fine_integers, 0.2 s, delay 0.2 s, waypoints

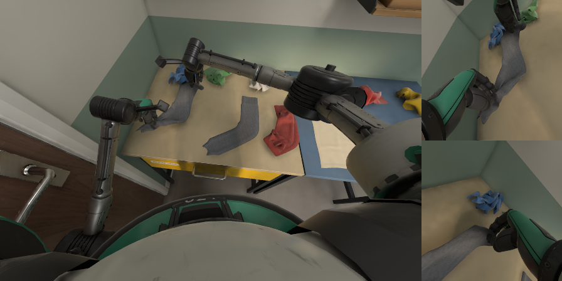R 625 2 881, 1 0 -100, 100 2 1, 0, tips 16 43 122, 19 58 125, 4 57 125, -13 52 121, -27 55 110. L 439 160 881, 0 -1 -100, -100 -2 0, 0, tips 16 -44 122, 21 -57 125, 3 -56 124, -13 -51 122, -28 -53 109. Base. Head -8 57. Camera 103 -10 1321, 46 -7 -88, -13 -99 1
62485,234,88148,21952,22441,131,0,1599,4305,12165,1937,5822,12497,409,5741,12470,-1279,5223,12138,-2728,5453,10957,43943,15966,88068,22347,-21987,110,0,1625,-4362,12185,2077,-5748,12525,338,-5572,12423,-1265,-5134,12182,-2793,-5338,10946,0,0,0,-1316,10010

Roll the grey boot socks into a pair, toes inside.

62044,-2637,89725,21851,22592,94,0,1852,6430,11128,1991,4212,11864,490,5168,12204,-1280,5260,12138,-2713,5544,10959,43658,12927,89506,22695,-21629,219,0,1715,-5557,11639,1986,-4681,12075,396,-5208,12244,-1266,-5219,12183,-2791,-5474,10947,-6,24,8,-1316,10010
